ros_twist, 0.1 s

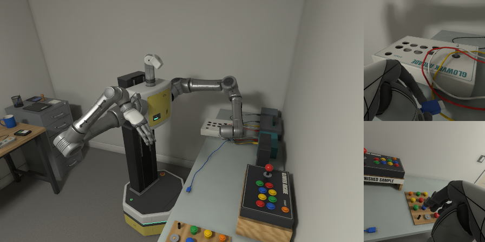R 381 -382 333, 18 18 -97, 94 -33 12, 104, tips 9 -10 133, 25 112 135, 7 113 135, -11 113 131. L 543 239 49, 26 48 -84, 88 -48 0, 6, tips 17 -35 122, 19 -65 123, 7 -49 67, -11 -47 60. Base. Camera 1080 -1024 904, -53 71 -47, 80 60 -1

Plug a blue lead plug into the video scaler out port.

right_twist: {linear: {x: 0.000, y: 0.000, z: 0.000}, angular: {x: 0.00, y: 0.00, z: 0.00}}
right_gripper: {position: 0.104}
right_thumb: {thumb_x: 0.000, thumb_y: 0.000, thumb_z: 0.000}
right_index: {index_x: 0.000, index_y: 0.000, index_z: 0.000}
right_middle: {middle_x: 0.000, middle_y: 0.000, middle_z: 0.000}
right_ring: {ring_x: 0.000, ring_y: 0.000, ring_z: 0.000}
left_twist: {linear: {x: 0.121, y: 0.006, z: -0.004}, angular: {x: 0.01, y: -0.02, z: -0.70}}
left_gripper: {position: 0.000}
left_thumb: {thumb_x: 0.000, thumb_y: 0.000, thumb_z: 0.000}
left_index: {index_x: 0.000, index_y: 0.000, index_z: 0.000}
left_middle: {middle_x: 0.000, middle_y: 0.000, middle_z: 0.000}
left_ring: {ring_x: 0.000, ring_y: 0.000, ring_z: 0.000}
cmd_vel: {linear: {x: 0.000, y: 0.000}, angular: {z: 0.00}}
